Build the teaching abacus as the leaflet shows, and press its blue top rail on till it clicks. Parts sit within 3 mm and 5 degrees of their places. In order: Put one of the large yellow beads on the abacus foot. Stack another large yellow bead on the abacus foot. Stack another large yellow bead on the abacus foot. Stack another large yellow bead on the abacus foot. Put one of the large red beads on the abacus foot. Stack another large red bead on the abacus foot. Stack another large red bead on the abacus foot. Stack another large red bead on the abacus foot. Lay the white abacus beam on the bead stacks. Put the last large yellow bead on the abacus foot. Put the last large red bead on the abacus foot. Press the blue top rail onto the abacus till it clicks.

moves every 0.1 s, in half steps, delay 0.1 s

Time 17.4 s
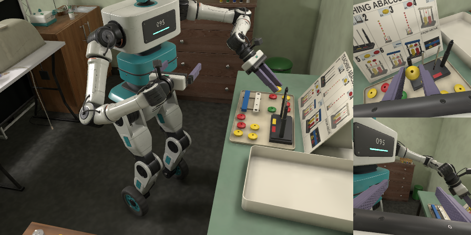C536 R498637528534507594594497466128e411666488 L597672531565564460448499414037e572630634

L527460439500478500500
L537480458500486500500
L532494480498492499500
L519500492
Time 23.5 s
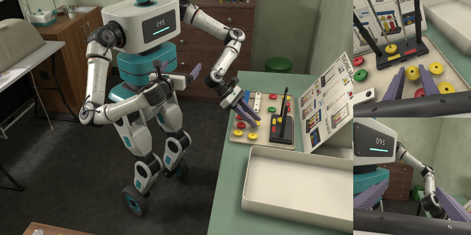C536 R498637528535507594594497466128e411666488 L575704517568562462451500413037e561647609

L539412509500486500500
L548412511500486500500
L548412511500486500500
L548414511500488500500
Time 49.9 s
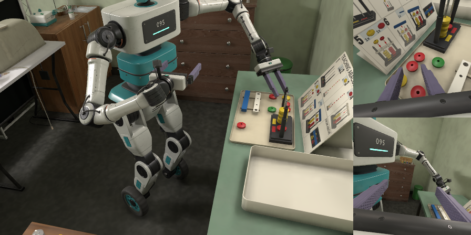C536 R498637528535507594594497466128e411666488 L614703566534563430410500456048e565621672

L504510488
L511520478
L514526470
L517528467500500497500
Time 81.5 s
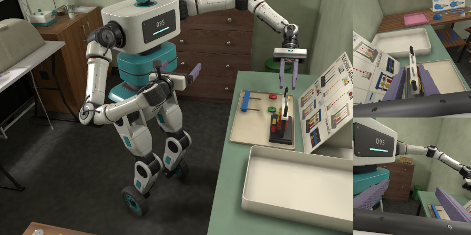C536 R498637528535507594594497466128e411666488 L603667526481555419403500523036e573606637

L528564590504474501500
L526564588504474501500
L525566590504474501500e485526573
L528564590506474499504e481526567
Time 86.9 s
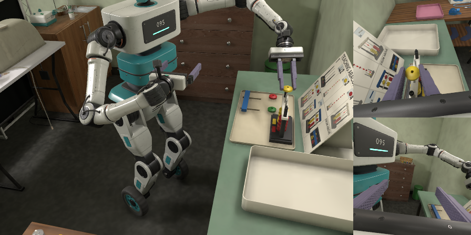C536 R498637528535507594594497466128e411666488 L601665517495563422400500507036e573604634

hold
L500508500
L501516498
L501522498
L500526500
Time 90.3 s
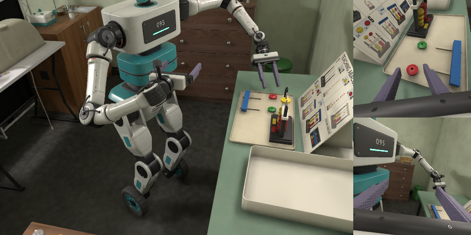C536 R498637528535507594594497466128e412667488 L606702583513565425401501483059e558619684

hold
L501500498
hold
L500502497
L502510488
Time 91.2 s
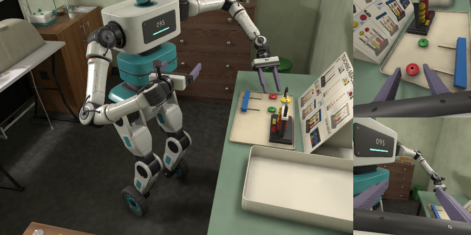C536 R498637528535507594594497466128e412667488 L607707579513566426401500483059e560621680

L505520478500500500470
L502512488
L501506496
hold
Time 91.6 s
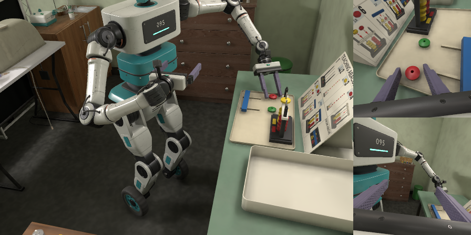C536 R498637528535507594594497466128e412667488 L607711575513566426401500483059e563623675

hold
hold
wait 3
L500482500
L500462500
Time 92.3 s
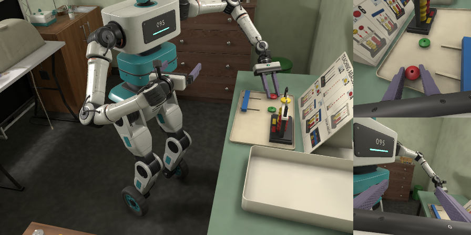C536 R498637528535507594594497466128e412667488 L607711575513566426401500483038e563624675

L500434500500502500500
L498410499500504500500
L496398489
L495398475500504500500
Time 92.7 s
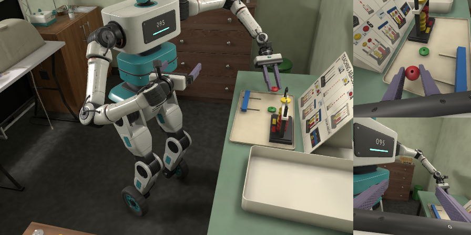C536 R498637528534507594594497466128e412667488 L607698575512565425401500484038e561617679

L494406454500506500500
L491418436500508500500
L489436416500510500500
L487450405500512500500
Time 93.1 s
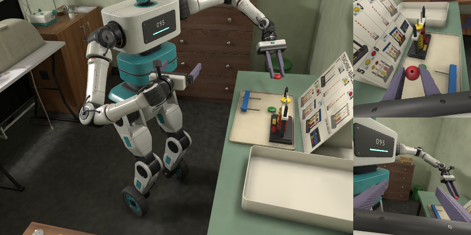C536 R498637528534507594594497466128e412667488 L606677566509566425401500488038e562611678

L485462398500514500500e534470417
L484468396500514500500
L485472395498512499500
L485478395497512500500
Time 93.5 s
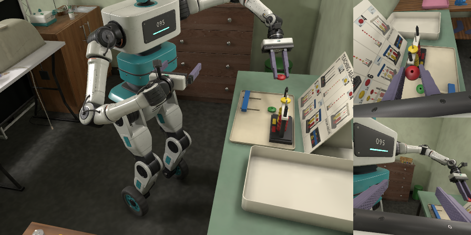C536 R498637528535507594594497466128e411666488 L603668544501566425400500498038e570606660

L485484395497510500500
L485492395500506500500
L488498395501504498500
L490504402498502499500
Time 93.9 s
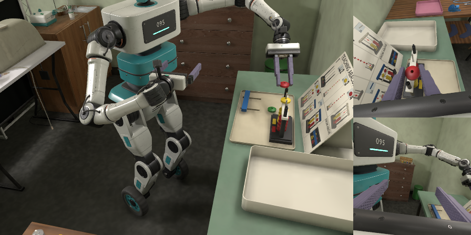C536 R498637528535507594594497466128e411666488 L600664521495566425400499506038e573606639

L493508427
L495506455
L499502479
hold
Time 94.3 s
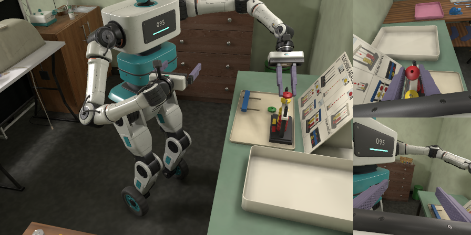C536 R498637528534507594594497466128e411666488 L598665504494566425400500507038e572608623

hold
hold
hold
L502508501
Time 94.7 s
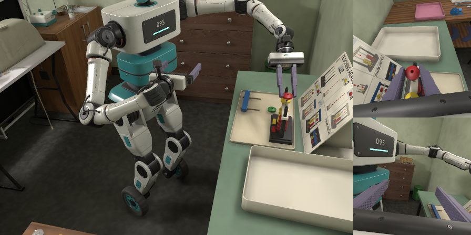C536 R498637528535507594594497466128e411666488 L598666503495565424400500507038e572608622

L502518501
L502524501
L500526500
L500538500
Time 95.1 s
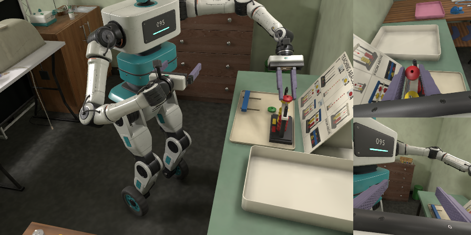C536 R498637528535507594594497466128e411666488 L598669504495565424400500507038e572610622

L500544500
L500538500
L500528500500500500510
L500516500500500500507
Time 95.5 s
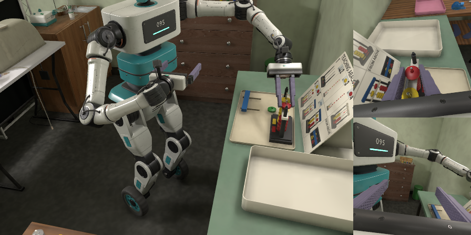C536 R498637528535507594594497466128e411666488 L598678503494565425400500507038e572615621

L502506501
L502502501
hold
hold
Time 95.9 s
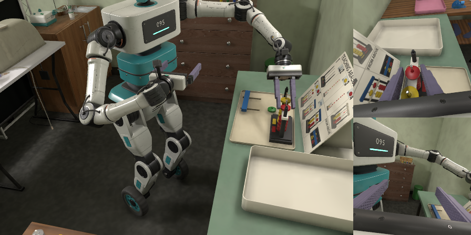C536 R498637528535507594594497466128e411666488 L598679504495565424400500507045e572616621

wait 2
Re500500500 L498482499e500482497
L499462502
L497434510
L492420529
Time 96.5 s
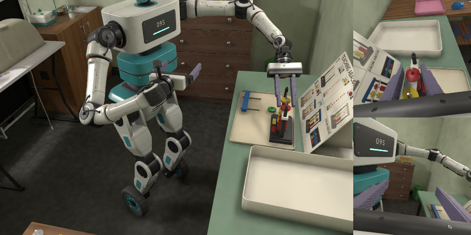C536 R498637528535507594594497466128e411666488 L598675503495565424400500507045e572613621

L482434560503504500500
L471464590503504500495
L467482604500504500500
L465492606500506500500
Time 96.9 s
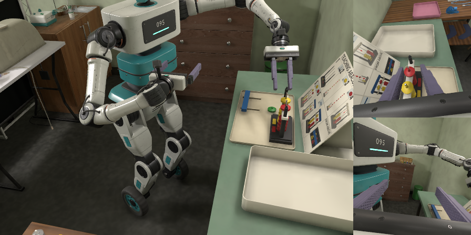C536 R498637528534507594594497466128e411666488 L594662516494566425400501508045e572603636

L465508603502506501500e486500600
L466526602503506503500e480510597
L468546596502508501500e480528584
L471564590503512500496e479534573
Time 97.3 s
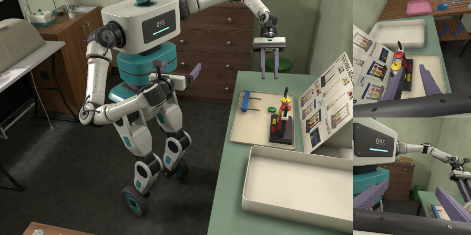C536 R498637528535507594594497466128e411666488 L587663538492566425401501511040e569603659

L473578581504512501500
L475584572502510501500
L476588571502510501500
L477586569503510500500
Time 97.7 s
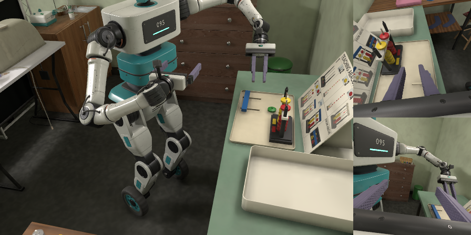C536 R498637528535507594594497466128e411666488 L581679556486567427402501519036e565611673

L477582566503510500500
L478578565503510500500
L485562550503508500500
L489540532
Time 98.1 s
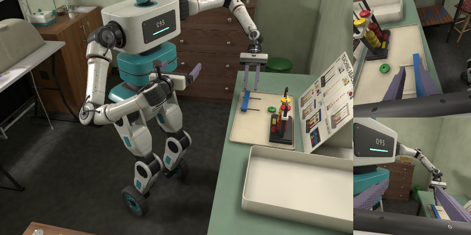C536 R498637528535507594594497466128e411666488 L575697571481568429403500526036e561617680

L496518515
hold
L500500500
hold
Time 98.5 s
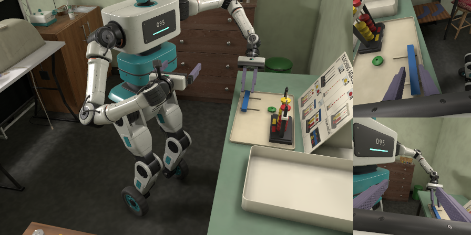C536 R498637528535507594594497466128e411666488 L574702575480568430404500528036e560619682

L500502497
L498510490
L494518482
L492526472
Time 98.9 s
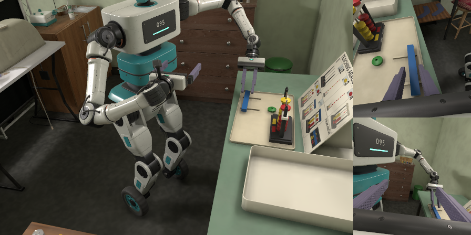C536 R498637528535507594594497466128e411666488 L574703574480568430404500528036e560619681

L490532468
L490528471e519508464
L494520479500500500479
L497512487
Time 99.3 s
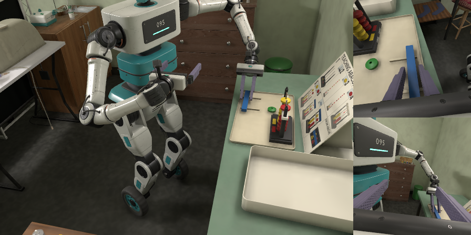C536 R498637528535507594594497466128e411666488 L572709568480568430404500528036e564621674

hold
hold
L500500500
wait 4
L498486496
